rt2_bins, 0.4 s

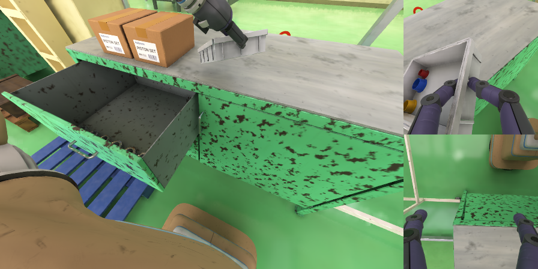R 355 -465 265, 0 0 -100, 0 100 0, 126, tips 0 -74 146, 0 74 147. L 524 110 154, 64 -46 -61, -62 -78 -7, 0, tips 0 3 144, 0 -11 148. Camera 131 32 282, 55 26 -79, 43 -90 0

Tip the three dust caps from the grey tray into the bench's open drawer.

0 128 128 128 128 128 128 0 128 128 128 128 128 128 87 182 145 108 139 142 255 128 128 128 128 128 128
